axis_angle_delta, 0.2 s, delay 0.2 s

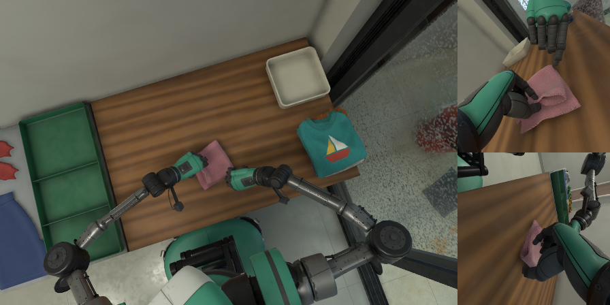R 397 -217 51, 52 8 -85, -19 98 -2, 33, tips 15 13 125, 15 80 125, 7 43 75, -10 41 66, -21 39 59. L 460 -108 30, 7 -29 -95, -26 92 -30, 0, tips 15 -37 125, 16 -58 126, 6 -43 75, -10 -40 66, -21 -39 60. Base. Camera 301 -155 1164, 16 -5 -99, -32 -95 0

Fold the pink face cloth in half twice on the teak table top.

right thumb: 0.0 0.0 0.0; index: 0.0 0.0 0.0; middle: 0.0 0.0 0.0; ring: 0.0 0.0 -0.1; little: 0.0 0.0 0.0
left position: 0.1 -0.2 0.0; rotation: -0.97 -0.23 -0.01 3.7; thumb: 0.0 -0.8 -0.2; index: 0.1 0.8 -0.1; middle: 0.0 0.0 0.0; ring: 0.0 0.0 -0.1; little: 0.0 0.1 -0.1
base: 0.0 0.0 0.0
